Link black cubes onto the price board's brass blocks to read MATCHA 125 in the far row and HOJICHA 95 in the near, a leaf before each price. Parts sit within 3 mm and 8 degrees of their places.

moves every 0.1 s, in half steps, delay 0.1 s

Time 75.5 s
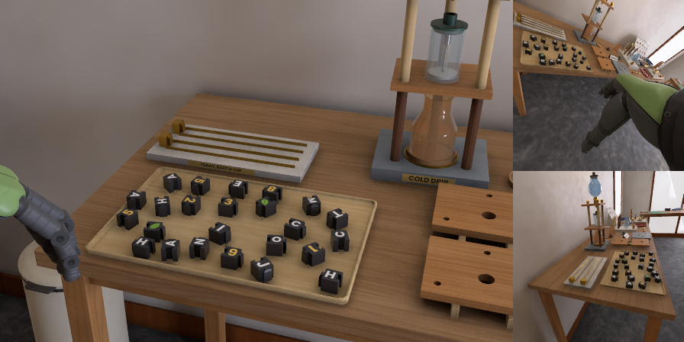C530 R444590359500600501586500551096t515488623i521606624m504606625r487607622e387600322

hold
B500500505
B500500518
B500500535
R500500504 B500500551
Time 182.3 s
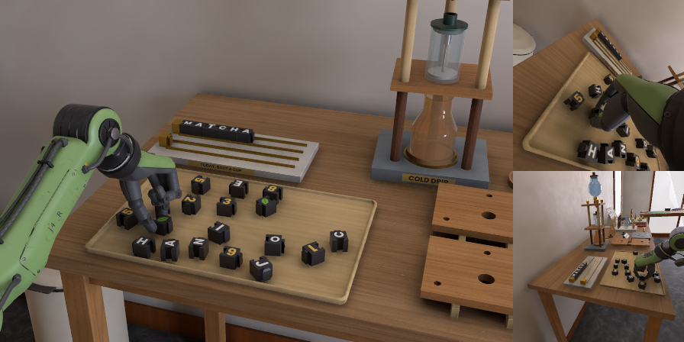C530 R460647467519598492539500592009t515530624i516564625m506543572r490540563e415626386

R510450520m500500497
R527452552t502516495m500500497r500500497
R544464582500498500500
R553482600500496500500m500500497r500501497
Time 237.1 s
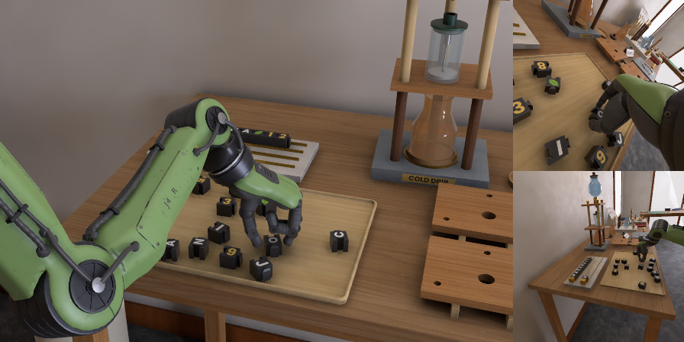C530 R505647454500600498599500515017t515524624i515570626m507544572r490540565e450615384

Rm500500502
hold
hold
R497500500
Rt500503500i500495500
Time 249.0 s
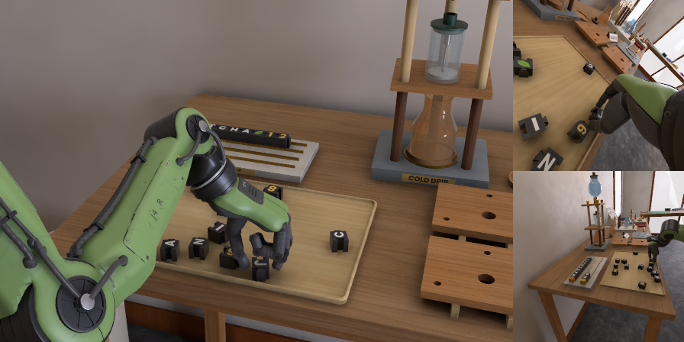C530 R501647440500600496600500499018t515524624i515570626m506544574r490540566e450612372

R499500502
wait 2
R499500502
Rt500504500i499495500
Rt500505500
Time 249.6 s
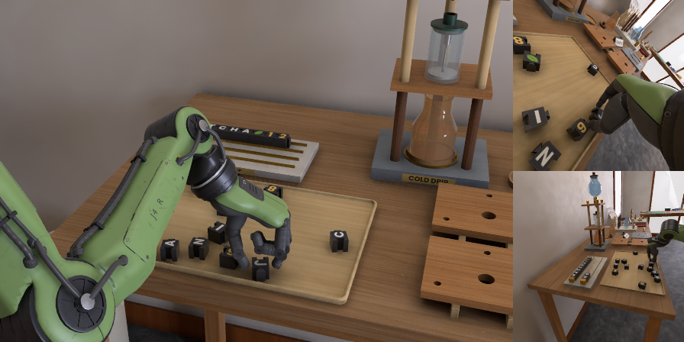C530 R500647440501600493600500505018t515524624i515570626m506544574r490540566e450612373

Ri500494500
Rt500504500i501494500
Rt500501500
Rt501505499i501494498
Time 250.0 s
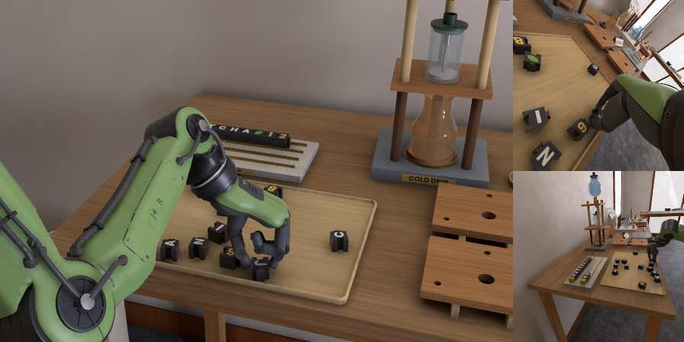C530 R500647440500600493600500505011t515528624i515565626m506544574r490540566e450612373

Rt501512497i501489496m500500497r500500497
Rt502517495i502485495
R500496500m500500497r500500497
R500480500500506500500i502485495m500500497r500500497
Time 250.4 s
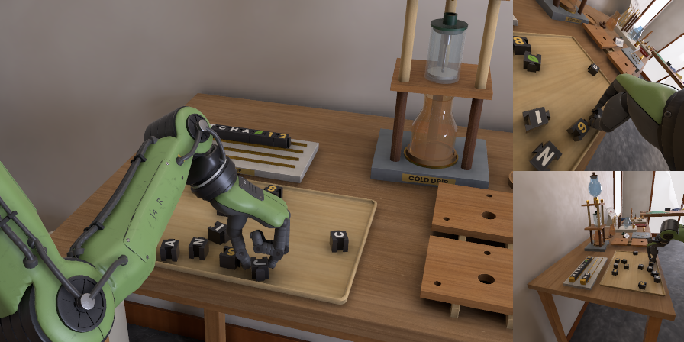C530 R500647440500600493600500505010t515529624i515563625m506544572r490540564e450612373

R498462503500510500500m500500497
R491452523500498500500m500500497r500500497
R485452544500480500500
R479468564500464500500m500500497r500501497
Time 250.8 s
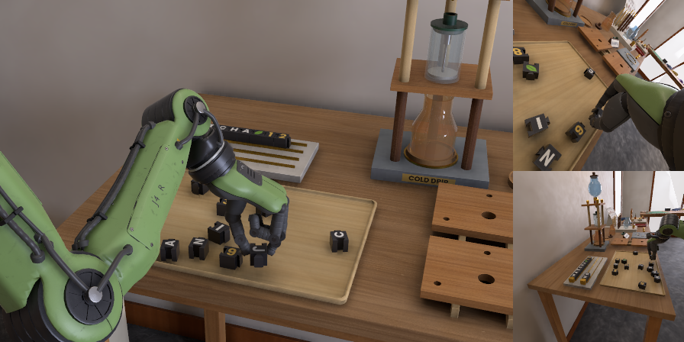C530 R500640442500600493600500502009t515529624i515563625m507544568r490540561e452612376

R475486576499454502500
R472496583500450500500
R469500586500450500500m500500497r500501498
R467502590500452500500
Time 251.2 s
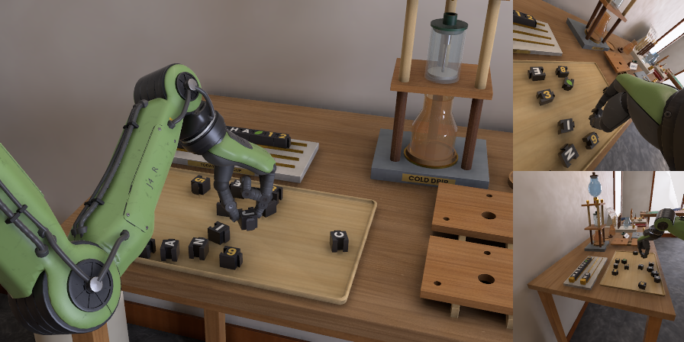C530 R495636457502600493594500533009t515529624i515563625m507544566r490541558e448616387

R467500593500456500500
R466500594500458500500m500501499r500501499
R467500597501460498500
R465500599501462498500
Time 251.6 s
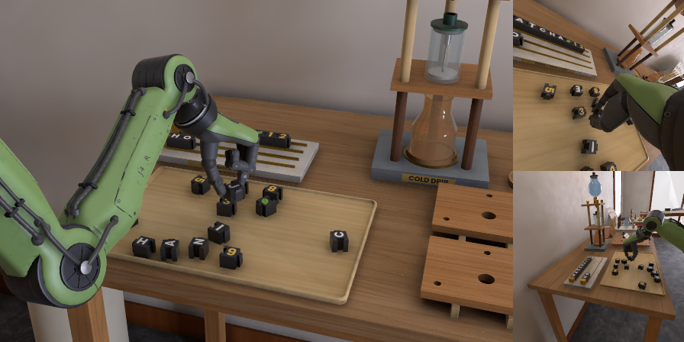C530 R488636477505600493578501563009t515529624i515563625m507544563r490542556e441619403

R465500599500464500500
R464500600500466500500
R463500602501466498500
R463500602501468498500
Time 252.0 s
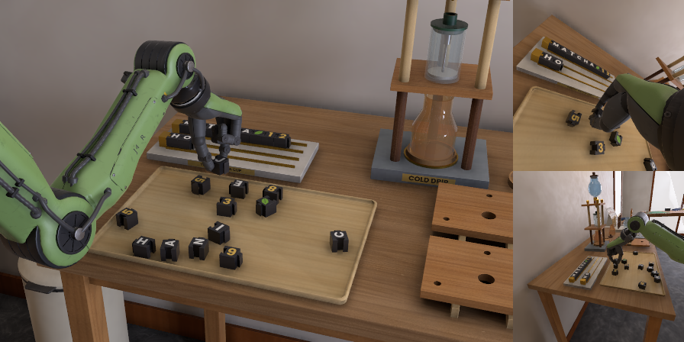C530 R481636498506600495558501582010t515529624i515563625m507545563r490543556e435618421

R464500600502472501500
R465500593502476501500
R468502581500478500500
R477506562501484498500
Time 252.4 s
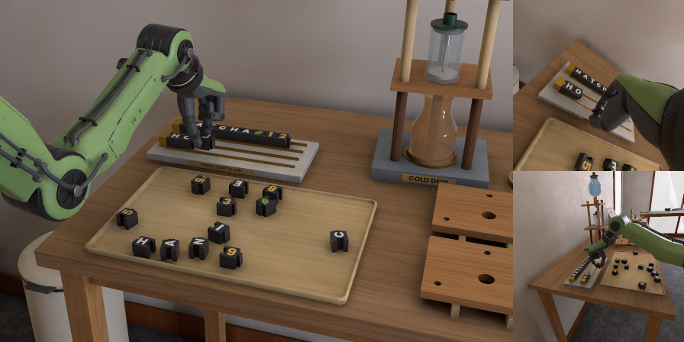C530 R474636520507600497539500592010t515529624i515563625m507545563r490543556e431611437

R484508545503490500500
R490506525
R496500509500498500500
hold
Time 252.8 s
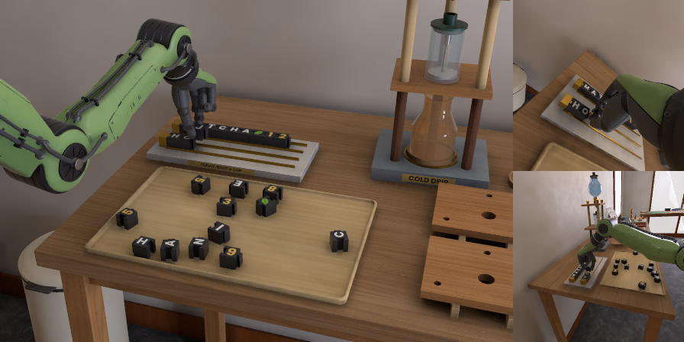C530 R471637530508600498531500595010t515529624i515563625m507545563r490543556e429606444

hold
R498502499
R498506499
R500508500502502501500
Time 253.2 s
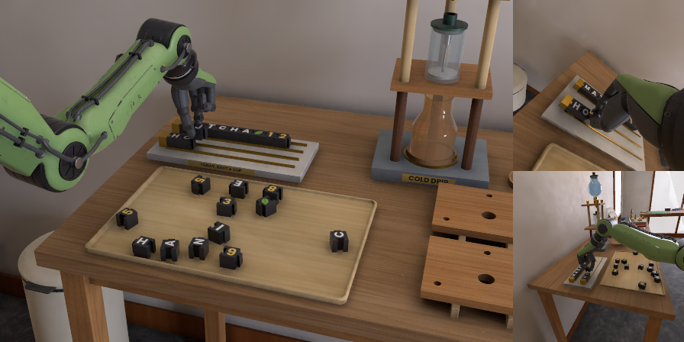C530 R470638530508600497530500595010t515529624i515563625m507545563r490543556e429606445

R502510501
R503510500
R500512500
R498512499
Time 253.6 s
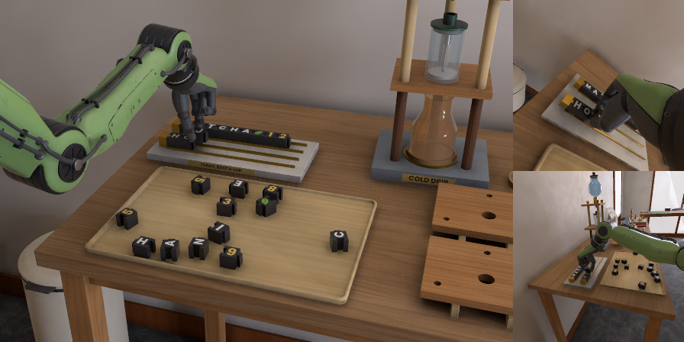C530 R471640530507600498531500595010t515529624i515563625m507545563r490543556e429607444

R498510499
R500508500
R499510502
R499510502
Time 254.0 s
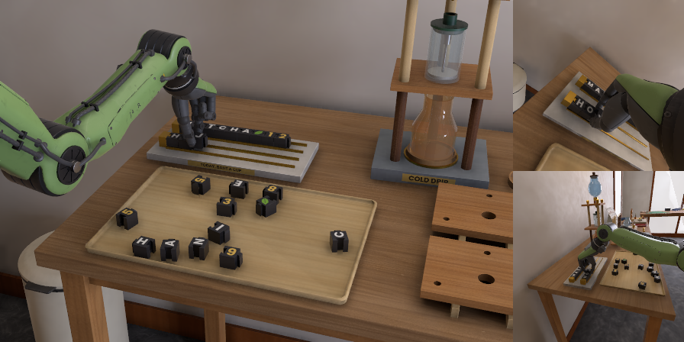C530 R470642530507600498531500595010t515529624i515563625m507545563r490543556e429607444

R500510500
R500508500t501514496i502487496
R500506500t501506499i501495499
Rt500499500i500501500
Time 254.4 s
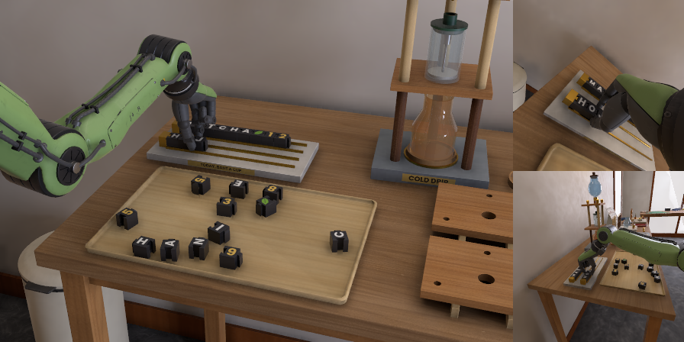C530 R470644530507600498531500595010t515529624i515563625m507545563r490543556e429607443

Rt500498500i500502500
Rt500497500i500503500
Rt500496500i500504500
hold
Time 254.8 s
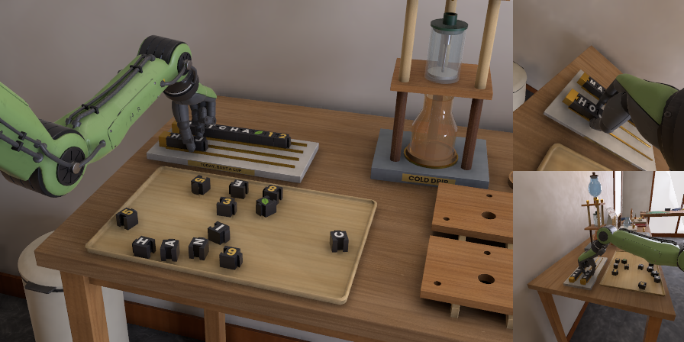C530 R470644530507600498531500595014t515527624i515566626m507545563r490543556e429607443

Rt500498500i500503500m500499505r500498504
Rm500499506r500499505
Rm500500506r500499505
Rm499500506r500499506
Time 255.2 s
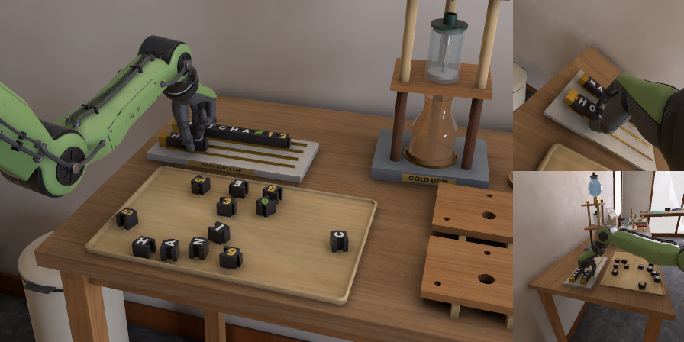C530 R470644530507600498531500595018t515524624i515570626m507544568r490541560e429607443

Rm499500502r500499505
Rm500500502r500499504
Rm500500502r500500502
hold
R500498500m500500502
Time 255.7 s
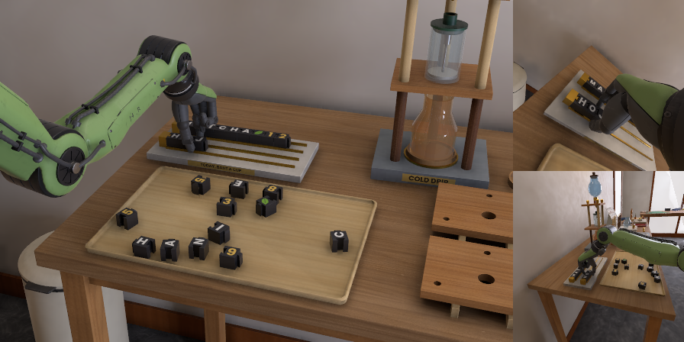C530 R470644530507600498531500595018t515524624i515570626m506544572r490540565e429607443

R501482498m500500502
R502460494t500498500i500502500
R506456465500506500500t500497500i500503500
R513464428500512500500
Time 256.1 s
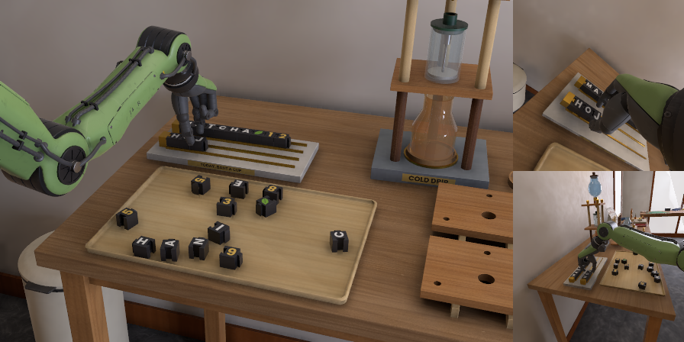C530 R471639529507600498532499595019t515523624i515571626m506544574r490540566e429607444

R518482400498518499500
R524494389498522499500
R523500386498526499500
R522500388498528499500
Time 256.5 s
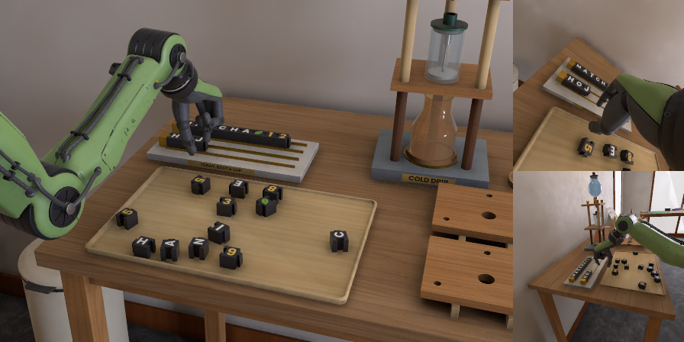C530 R475635508508600497545499589022t515521624i515573626m506544574r490540566e430615430

R522502388497530500500
R524502389497532500500
R523502390498534499500
R523502393498536499500
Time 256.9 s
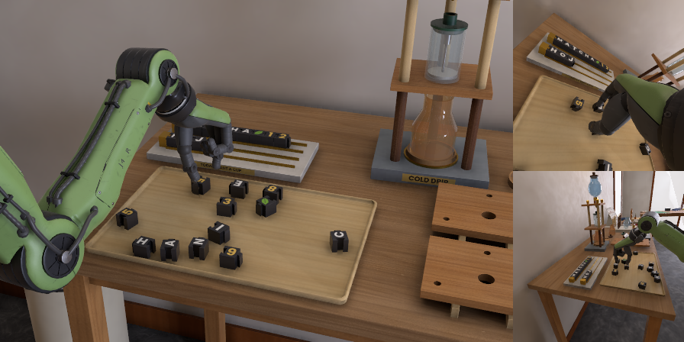C530 R479635484507600495564499577022t515521624i515573626m506544574r490540566e433621411

R521506404498534499500
R517512416498528499500
R513522438497520500500
R509530457497512500500
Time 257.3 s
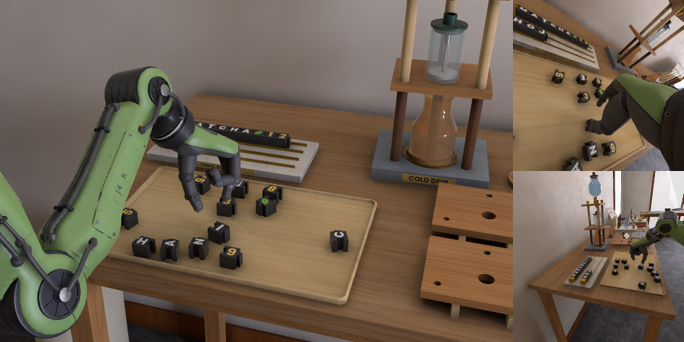C530 R483637464507600493580499561022t515521624i515573626m506544574r490540566e438621391

R506524477498506499500
hold
R501500498
hold
R500500500
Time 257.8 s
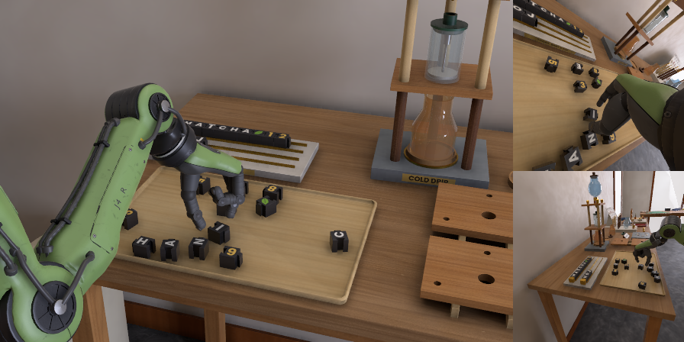C530 R484641460506599492582500557022t515521624i515573626m506544574r490540566e439620384

R503510502
R505524506500498500500
R502528504500496500500
R502524501500496500500t500503500i499497500
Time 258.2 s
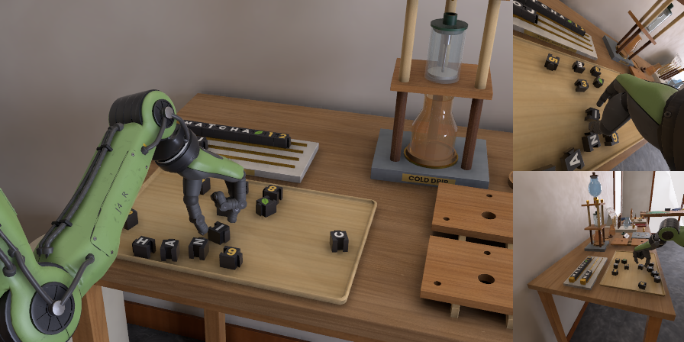C530 R484644461506599492581500558022t515521624i515573626m506544574r490540566e438621384

R500516500t500506500i499494500
Ri500494500
Rt500505500i500493500
Rt500504500i501493500
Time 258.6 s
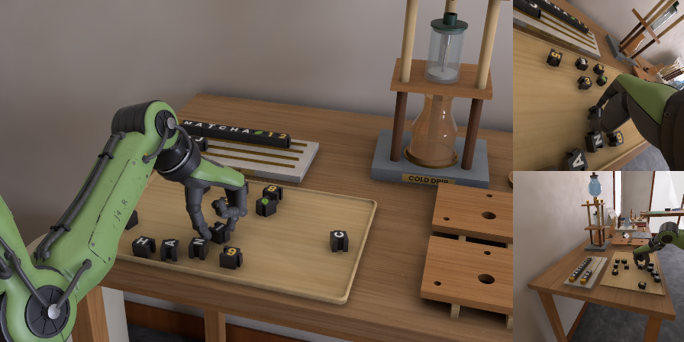C530 R484647461506599492580500559015t515526624i515568626m506544574r490540566e437621383

Rt500504500i500493500
Rt500502500i500496499
Rt501504499i501495498m500500497r500500498
Rt500507498i501493498r500500497
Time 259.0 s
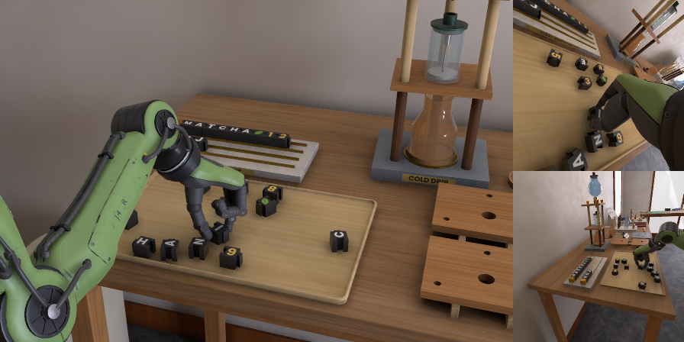C530 R484647461506599492580500559012t515527625i515564626m506544574r490540566e437621383

R501500498506514505500t500508498m500500497
R502500497517532510500t500506499i501494499m500500498r500500498
R502502497516528509500t500502500i500498500m500500499r500500501
Rt500499500i500500499m500500501
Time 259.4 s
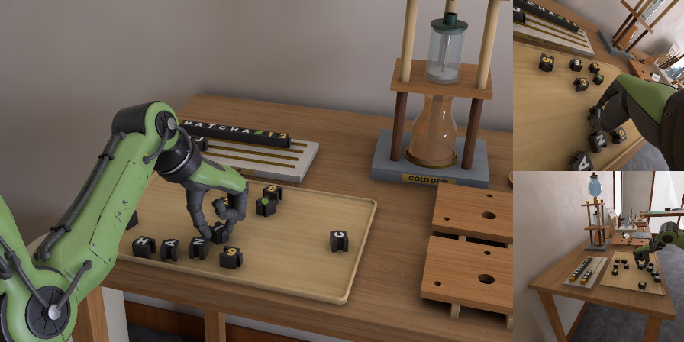C530 R484647460501600499588500547012t515528624i515564626m506544571r490540563e438621383

Rt500498500i500502499
R500500500t500496500i500503500
Ri500504500
Ri500504500m500500501r500500501
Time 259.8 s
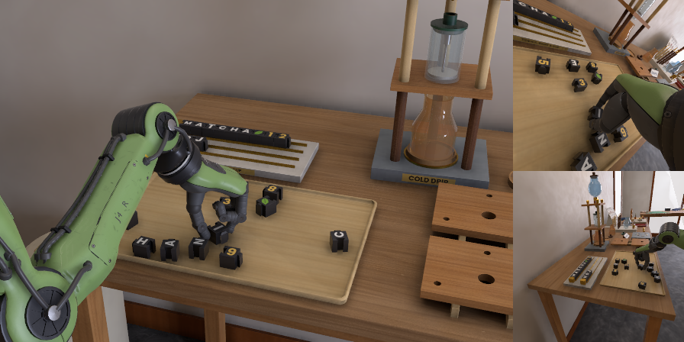C530 R485647460500600500589500546016t515525625i515566626m506544572r490540564e438621382

Rt501500500
Rm500500501r500500501
R498500503495490496500t500501500m500499501r500500501
R495500506489478495500
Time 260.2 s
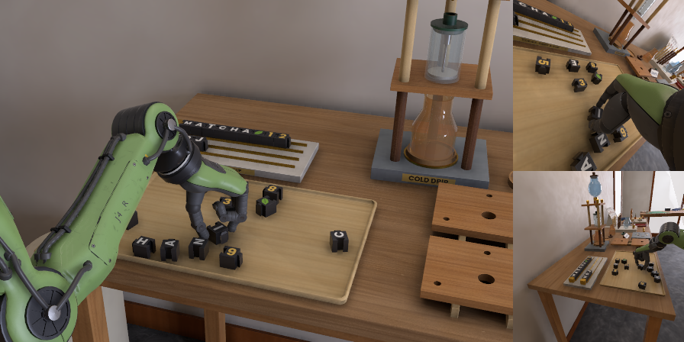C530 R485647460501600500589500547018t515524625i515569625m506544573r490540565e438621382

R494498508486474492500
R494498508489474492500
R494500505492482494500
hold
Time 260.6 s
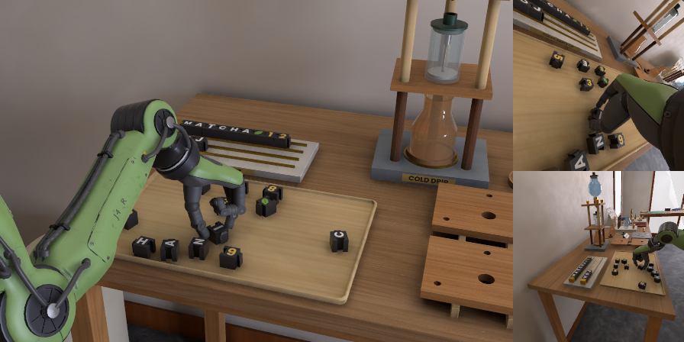C530 R484647462507599491579500562017t515524625i515569625m507543574r490540566e437621384

hold
hold
R496500499500500500500t500505500i500496500
Rt500506500i500495500
Rt500506500
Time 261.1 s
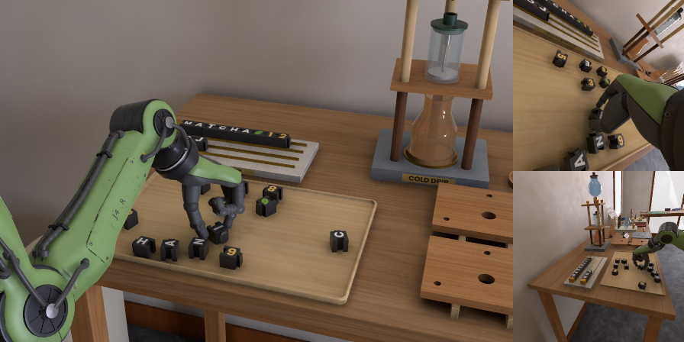C530 R483647462507599491577500563016t515525625i515569625m507543574r490540566e436621384

Rt500505500i500495500
Rt500503499i500497499
Rt501509497i501491497m500500498r500500498
Rt501514495i502486495m500500497r500500497
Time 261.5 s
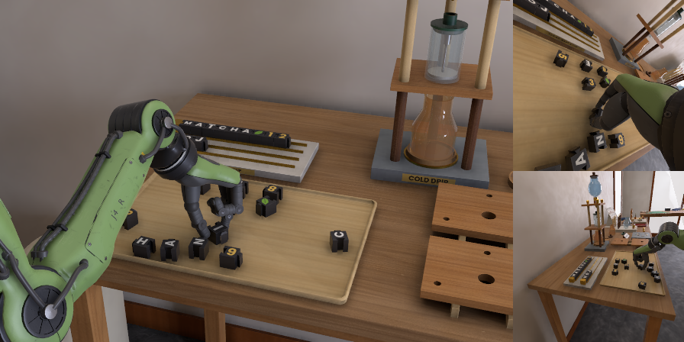C530 R483647462507599491577500563010t515529625i515565626m507543574r490540566e436621384

Rt501516495i502485495m500500497
R500496500m500500497r500500497
R500478500500502500500m500500497r500500497
R499460504500504500500m500500497
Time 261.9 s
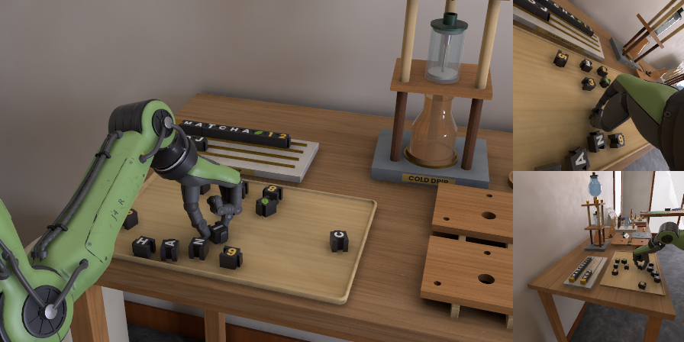C530 R483647461507599491577500563008t515530624i515564625m507543571r490541562e436621384

R496450529500496500500m500500497r500500497
R495452558500486500500
R492470583500476500500m500500497r500501497
R488488598500468500500
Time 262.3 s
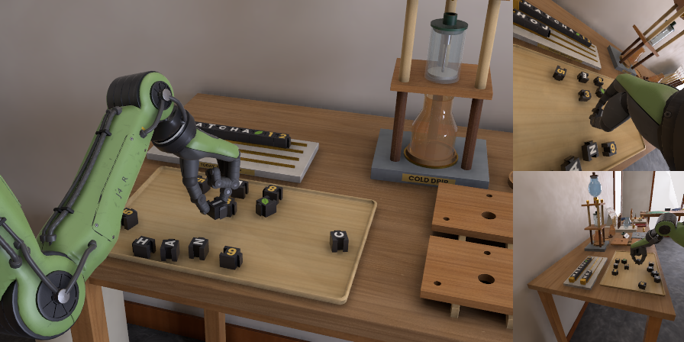C530 R482637468508599491575500566008t515530624i515564625m507544567r490541559e438621393

R488498602500466500500m500500497r500501498
R488500605500468500500
R487500607501470498500
R487500607501472498500m500501499r500502499
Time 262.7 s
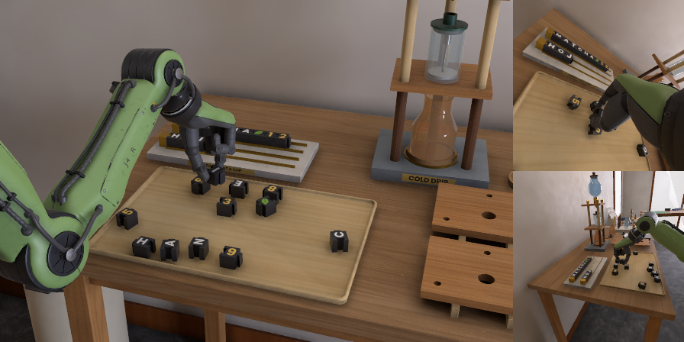C530 R480636489509599492558501582008t515530624i515564625m507544564r490542556e434620414

R487500607501474498500
R487500607501476498500
R487500597500478500500
R489502583500482500500
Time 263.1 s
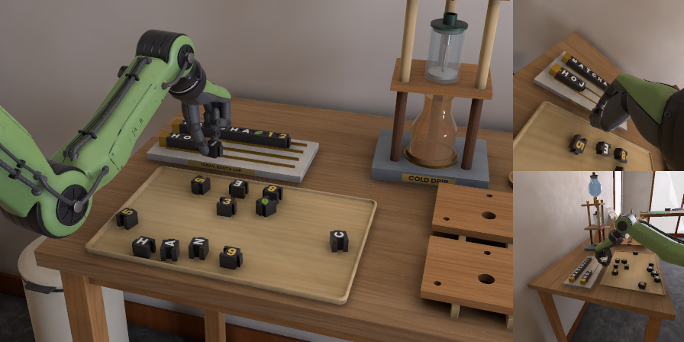C530 R478636512511599495540500592009t515530624i515564625m507544563r490544555e432613432

R493506564503488500500
R493508547503492500500
R495506524
hold
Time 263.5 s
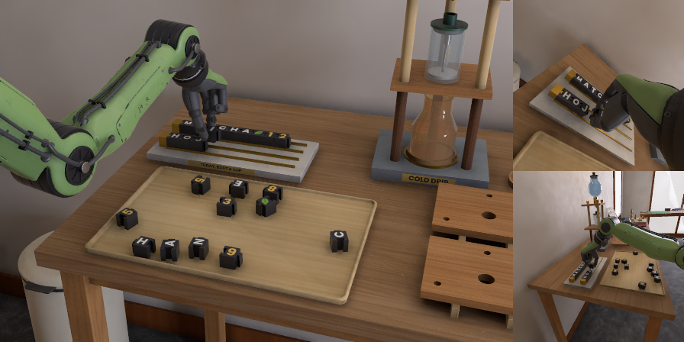C530 R476637527512599496531500595009t515530624i515564625m507545563r490544555e432606443

hold
R500500500
hold
hold
R498502499
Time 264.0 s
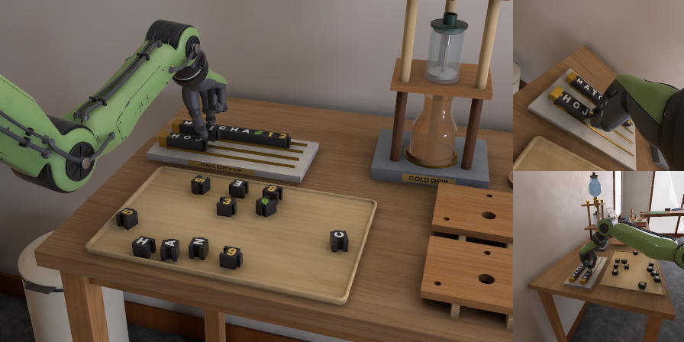C530 R476637528512599496530500595009t515530624i515564625m507545563r490544555e432606444

R498504499
R498506499502502501500
R500508500
R500510500
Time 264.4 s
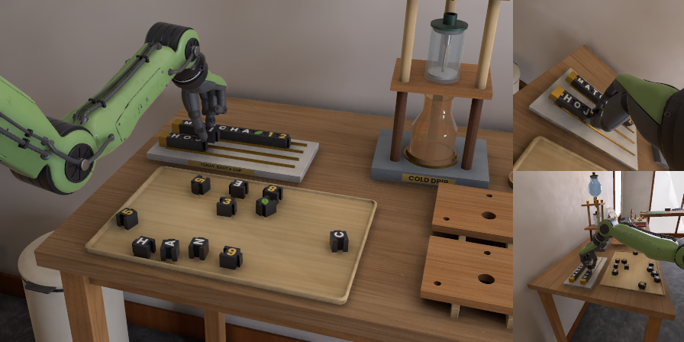C530 R476638528511599497531499595009t515530624i515564625m507545563r490544555e432606443

R500510500
R500510500
R500510500
R500510500
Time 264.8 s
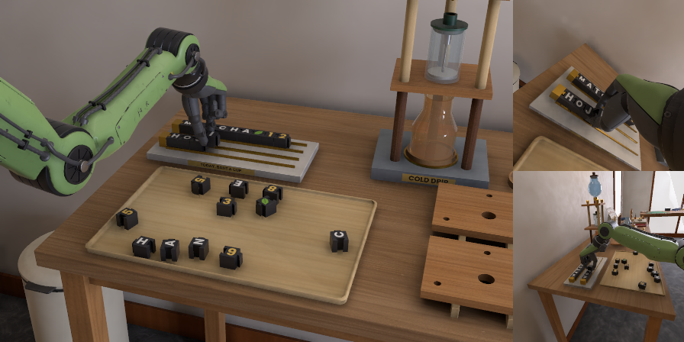C530 R476641528511599497531499595009t515530624i515564625m507545563r490544555e432607443

R498510499
R497508500
R499508502
R500510500
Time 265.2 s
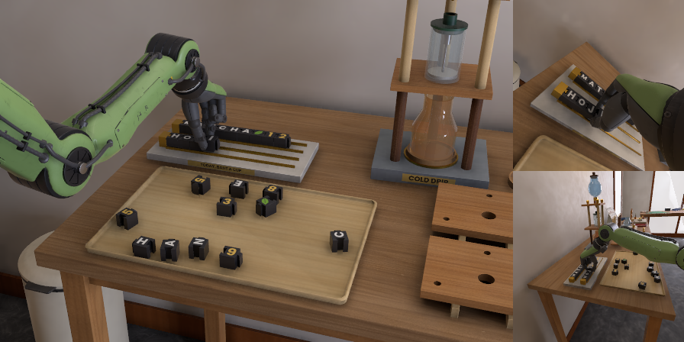C530 R476643528511599497531499595009t515530624i515564625m507545563r490544555e431607442

R500510500t501513496i502487496
R500506500t500506499i501494499
Rt500499500i500501500
R500502500t500498500i500502500
Rt500497500i500503500
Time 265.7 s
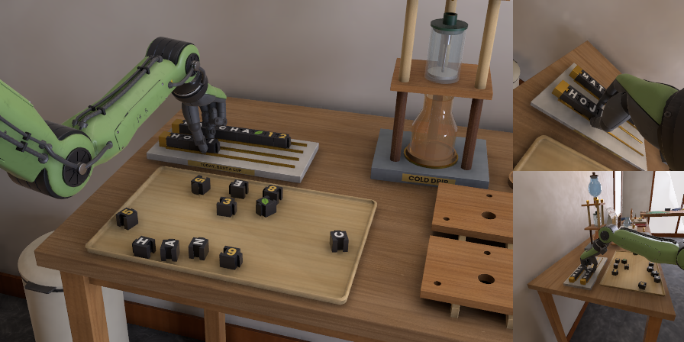C530 R476644528511599497531499595010t515530624i515565625m507545563r490544555e431607442

Rt500497500i500503500
hold
Rt500497500m500499505r500498504
Rm500499506r500497506
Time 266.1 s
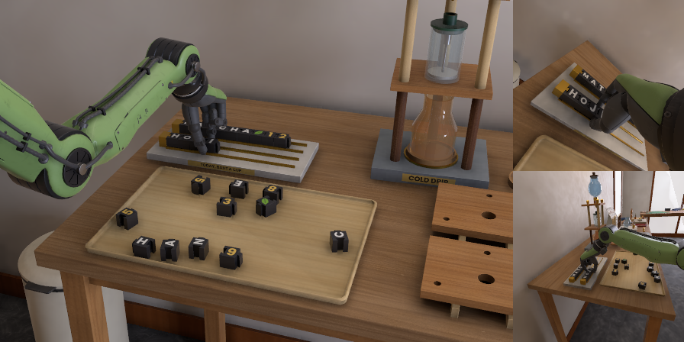C530 R476645528511599497531499595015t515526624i515569625m507544563r490544555e431607442

Ri500501500m499500507r500498507
Rm499500506r500499506
Rm500500502r500499505
Rm500500502
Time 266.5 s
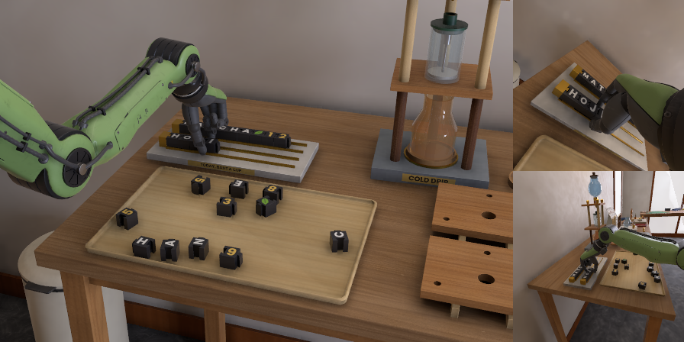C530 R476645528511599497531499595017t515524624i515570625m506543571r490541564e431607442

Rm500500502
R500482500
R502460497t500498500i500501500m500500502
R519454474499508502500
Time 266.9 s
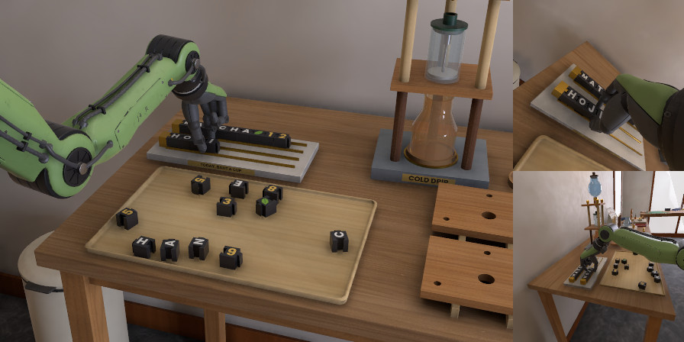C530 R476642528511599497531499595017t515524624i515570625m506543573r490540566e431607442

R540464445499520502500
R558480424499530502500
R565492414500534500500
R566498412500536500500
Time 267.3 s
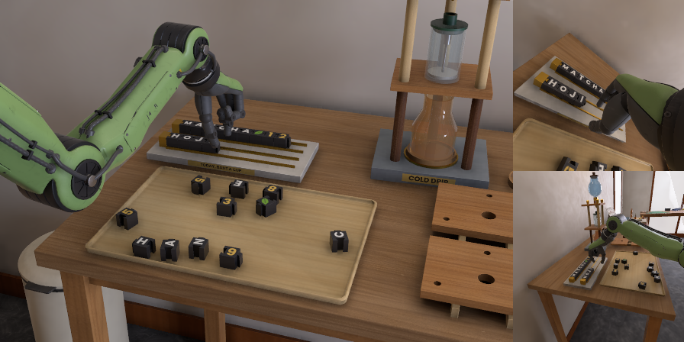C530 R485635515510599495546500589020t515523624i515571625m506543574r490540566e436609437

R566500412500538500500
R566500412500540500500
R566500412499540502500
R565500414500540500500
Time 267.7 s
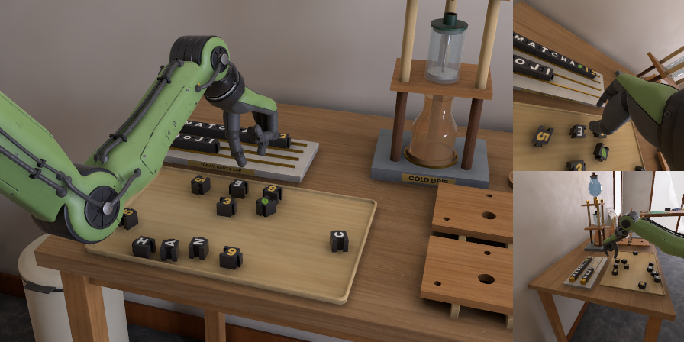C530 R499635497508599493569500572020t515523624i515571625m506543574r490540566e444612423

R565500414500542500500
R564500415500542500500
R563498417500544500500
R561500416500546500500
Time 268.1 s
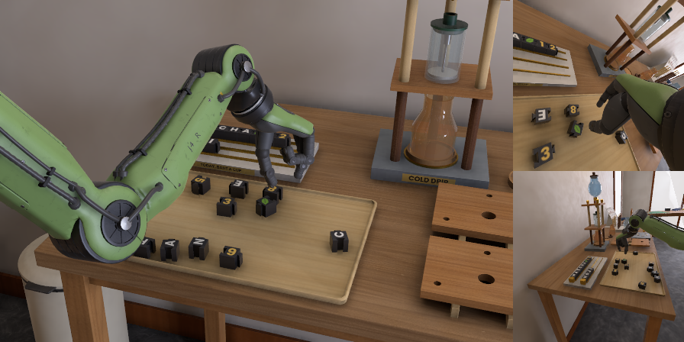C530 R512635479505600492588500547020t515523624i515571625m506543574r490540566e453611411

R561500416500546500500
R557504425500542500500
R549512432500538500500
R539520447500528500500
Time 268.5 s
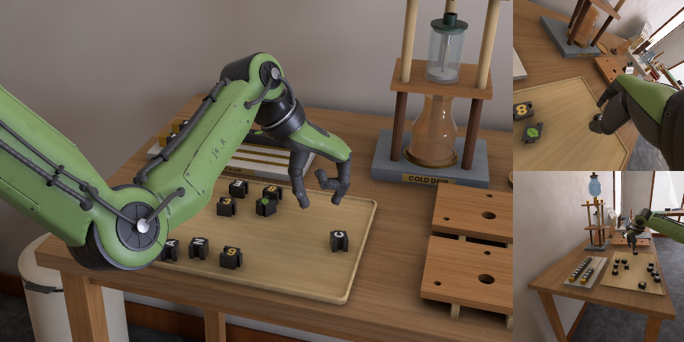C530 R525636462501600492599500516020t515523624i515571625m506543574r490540566e460608402

R527528463500518500500
R515522479500508500500
R504510491
hold
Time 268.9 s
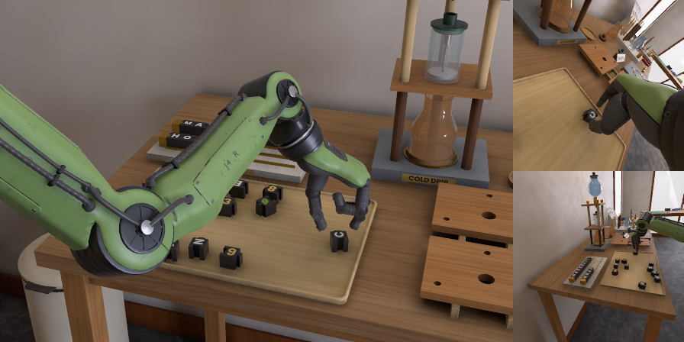C530 R530641455500600491600500504020t515523624i515571625m506543574r490540566e462606398

hold
R503512500498496499500
R504526498497494500500
R502528497497494500500
